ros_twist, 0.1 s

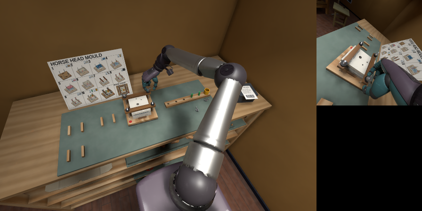R 611 -24 134, 0 0 -100, 3 100 0, 18, tips 15 22 124, 16 66 125, 7 44 74, -10 40 66, -21 39 60. Base. Camera 14 128 751, 59 -20 -78, -32 -95 0

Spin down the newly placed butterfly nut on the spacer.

twist: {linear: {x: 0.062, y: -0.027, z: 0.001}, angular: {x: 0.00, y: 0.00, z: 0.00}}
gripper: {position: 0.022}
thumb: {thumb_x: 0.000, thumb_y: 0.000, thumb_z: 0.000}
index: {index_x: 0.000, index_y: 0.011, index_z: 0.002}
middle: {middle_x: 0.000, middle_y: 0.000, middle_z: 0.000}
ring: {ring_x: 0.000, ring_y: 0.000, ring_z: 0.000}
little: {little_x: 0.000, little_y: 0.000, little_z: 0.000}
cmd_vel: {linear: {x: 0.000, y: 0.000}, angular: {z: 0.00}}
